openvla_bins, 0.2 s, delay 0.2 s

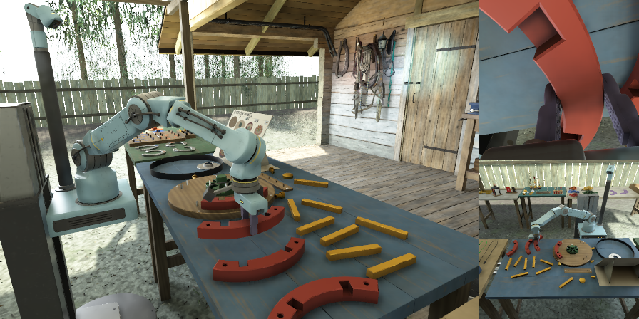R 17 160 742, 2 97 25, 41 22 -88, 37. Base. Camera 413, -3 -97 -25

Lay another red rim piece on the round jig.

132 115 164 127 92 118 0 128 128 128
